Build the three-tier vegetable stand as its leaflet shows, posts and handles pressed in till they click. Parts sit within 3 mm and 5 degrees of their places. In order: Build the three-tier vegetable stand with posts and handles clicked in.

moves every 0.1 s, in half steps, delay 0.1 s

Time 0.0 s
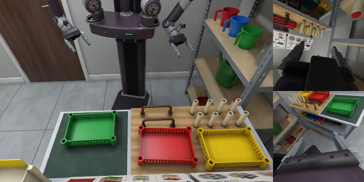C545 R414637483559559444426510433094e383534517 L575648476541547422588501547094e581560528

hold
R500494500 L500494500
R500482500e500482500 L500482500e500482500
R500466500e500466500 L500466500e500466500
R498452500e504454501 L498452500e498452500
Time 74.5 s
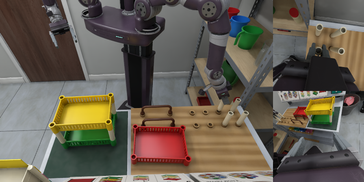C545 R402617461538559429409510459094e384515504 L614669396551586496494499400023e568552411

L409460462500512502500
L400466457500516502500
L398468457500518500500
L397470460500520500500
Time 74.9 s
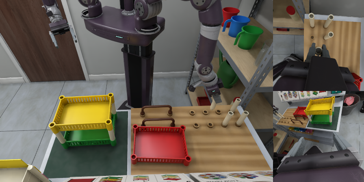C545 R402618461538559429409510459094e384515504 L596659388551586492485499401023e557542405

L397468460500520502500
L395468462500522502500
L395468462500524502500
L397470464500524502500
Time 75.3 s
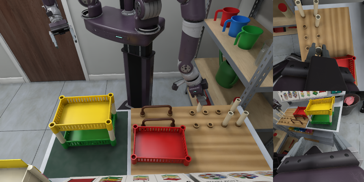C545 R402618461538559429409510459094e384515504 L574652380549586485471500404023e540534400

L395470464500526502500
L395468464500528500500
L395468464500528500500
L393470466500528502500
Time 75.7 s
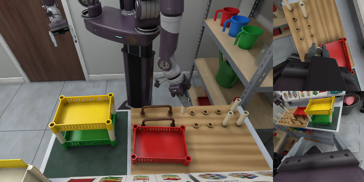C545 R402618461538559429409510459094e384515504 L552646372545586476453500412023e523528398

L394468468500530502500
L392468468500532502500
L392468468498532502500
L392468470498532502500
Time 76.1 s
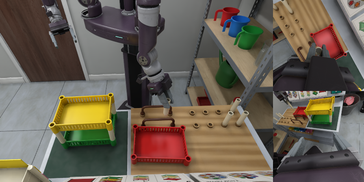C545 R402618461538559429409510459094e384515504 L529639365539586467435500424023e507522400

L392468472500532502500
L392470474500532502500
L392468474500532502500
L390468474500532502500
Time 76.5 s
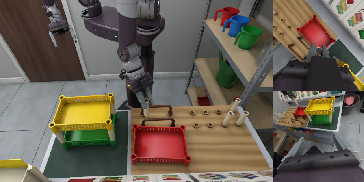C545 R402618461538559429409510459094e384515504 L505633359530586459420499441023e495517404

L389468477500532502500
L389468479500530500500
L389470481500530500500
L387476481500530502500
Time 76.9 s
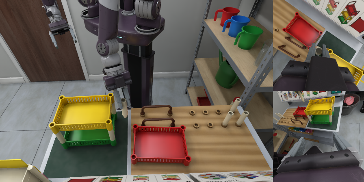C545 R402618461538559429409510459094e384515504 L482626354520586453408499460023e485514409

L385484481500528502500
L385492483498528502500
L384496485498528502500
L384496485500526502500
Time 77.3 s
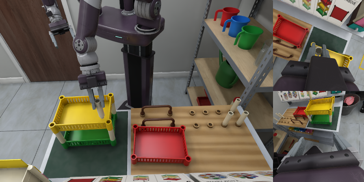C545 R401618461538559429409510459094e384515504 L457623350510586450402499480023e476516411

L384496487500524502500
L386496489500522502500
L384496491498522502500
L388498491498520502500
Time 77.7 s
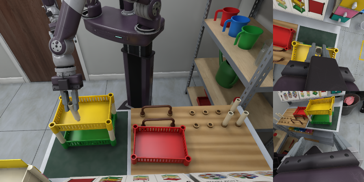C545 R401618461538559429409510459094e384515504 L432622347501586450400499497023e466523412

L394498492500516502500
L415496496500512502500
L441498499498510502500
L470498499
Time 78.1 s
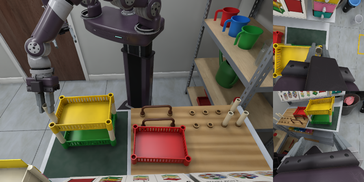C545 R401618461538559429409510459094e384515504 L410622346495586450400499508023e457533413

hold
L502498502500500502500
hold
hold
